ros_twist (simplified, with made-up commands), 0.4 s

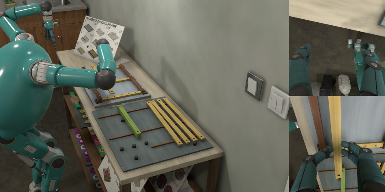R 407 -220 105, 5 2 -100, 99 -14 4, 16, tips 0 -16 145, 12 17 146, -12 17 146. L 291 404 190, 0 1 -100, 0 -100 -1, 126, tips 0 75 145, 12 -74 147, -12 -74 147. Base. Camera -269 -1778 958, 45 75 -48, 86 -51 0

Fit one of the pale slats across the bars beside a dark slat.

right_twist: {linear: {x: -0.002, y: 0.142, z: -0.065}, angular: {x: 0.01, y: 0.00, z: 0.00}}
right_gripper: {position: 0.001}
right_thumb: {thumb_x: 0.000, thumb_y: 0.000, thumb_z: 0.000}
right_index: {index_x: 0.000, index_y: 0.000, index_z: 0.000}
right_middle: {middle_x: 0.000, middle_y: 0.000, middle_z: 0.000}
left_twist: {linear: {x: 0.000, y: 0.000, z: 0.000}, angular: {x: 0.00, y: 0.00, z: 0.00}}
left_gripper: {position: 0.126}
left_thumb: {thumb_x: 0.000, thumb_y: 0.000, thumb_z: 0.000}
left_index: {index_x: 0.000, index_y: 0.000, index_z: 0.000}
left_middle: {middle_x: 0.000, middle_y: 0.000, middle_z: 0.000}
cmd_vel: {linear: {x: 0.000, y: 0.000}, angular: {z: 0.000}}
